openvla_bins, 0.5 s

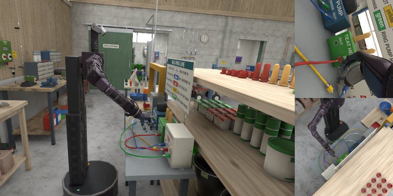R 8 205 1142, 28 96 -7, 83 -20 53, 28, tips 13 19 105, 20 60 106, 5 60 105, -8 34 56, -18 33 50. Base. Camera 1431, 6 -97 -24

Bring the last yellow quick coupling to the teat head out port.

128 130 125 129 128 128 88 128 128 128 128 128 128 128 128 128 128 128 128 128 128 128 128 95 127
